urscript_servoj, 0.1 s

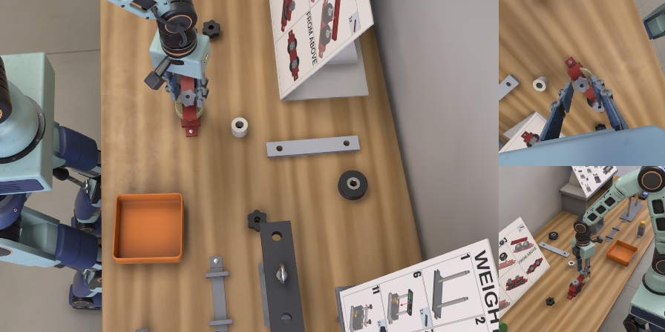R joints -12 13 -1 130 0 37 123, 375 68 73, 0 0 -100, -93 37 0, 43. Torso joints 372. Base. Camera 426 -569 1183, 5 39 -92, 100 -10 1
servoj([-0.2105, 0.2199, -0.0140, 2.2705, 0.0021, 0.6503, 2.1436])
rq_move(176)
set_torso([0.372])
set_base([0.000, 0.000, 0.0000])

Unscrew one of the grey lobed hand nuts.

servoj([-0.2085, 0.2197, -0.0122, 2.2706, 0.0016, 0.6503, 2.1350])
rq_move(214)
